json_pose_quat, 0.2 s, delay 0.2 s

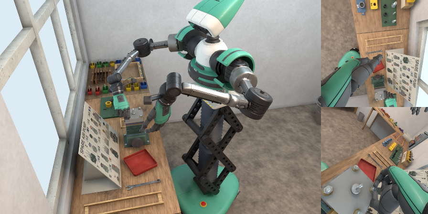R 490 -61 192, 0 0 -100, 3 100 0, 2, tips 14 34 107, 19 57 108, 7 44 66, -9 40 59, -21 40 53. L 501 302 450, 32 -85 -41, 8 -41 91, 10, tips 69 -88 87, 29 -109 120, 5 -116 127, -18 -110 121, -41 -93 104. Base. Camera 769 1110 1057, -32 -77 -56, -91 40 -4
{"right": {"position": [0.490, -0.061, 0.192], "rotation": [0.002, -0.014, -1.000, -0.001], "gripper": 0.002, "thumb": [0.014, 0.034, 0.107], "index": [0.019, 0.057, 0.108], "middle": [0.007, 0.044, 0.066], "ring": [-0.009, 0.040, 0.059], "little": [-0.021, 0.040, 0.053]}, "left": {"position": [0.501, 0.302, 0.450], "rotation": [0.529, 0.832, 0.122, 0.116], "gripper": 0.010, "thumb": [0.069, -0.088, 0.087], "index": [0.029, -0.109, 0.120], "middle": [0.005, -0.116, 0.127], "ring": [-0.018, -0.110, 0.121], "little": [-0.041, -0.093, 0.104]}, "base": [0.000, 0.000, 0.000]}

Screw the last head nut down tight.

{"right": {"position": [0.489, -0.063, 0.191], "rotation": [0.003, -0.299, -0.954, -0.001], "gripper": 0.000, "thumb": [0.021, 0.054, 0.094], "index": [0.022, 0.039, 0.095], "middle": [0.007, 0.045, 0.063], "ring": [-0.010, 0.041, 0.057], "little": [-0.021, 0.041, 0.051]}, "left": {"thumb": [0.068, -0.087, 0.087], "index": [0.029, -0.110, 0.120], "middle": [0.005, -0.117, 0.127], "little": [-0.041, -0.093, 0.105]}}
